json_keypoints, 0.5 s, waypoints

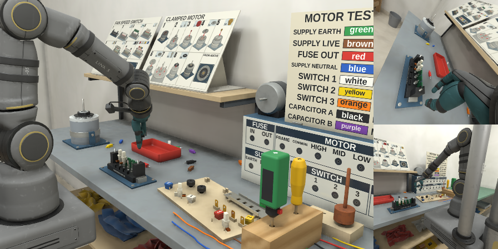R 408 84 138, -1 -1 -100, 63 77 -1, 9, tips 13 24 105, 13 55 105, 5 37 62. Base. Camera -135 -810 442, 61 76 -23, 78 -63 0
{"arm": {"points": [409.2, 85.4, 257.5, 398.7, 72.9, 137.8, 417.3, 95.5, 137.3], "thumb": [12.6, 23.8, 104.7], "index": [13.2, 54.6, 105.1], "middle": [5.5, 36.8, 62.5]}, "base": [0.0, 0.0, 0.000]}

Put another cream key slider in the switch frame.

{"arm": {"points": [424.8, 12.9, 237.4, 425.8, -2.2, 117.5, 422.9, 26.8, 117.4], "thumb": [12.7, 23.8, 104.7], "index": [13.1, 54.8, 105.1], "middle": [4.7, 36.8, 62.0]}, "base": [0.0, 0.2, 0.000]}
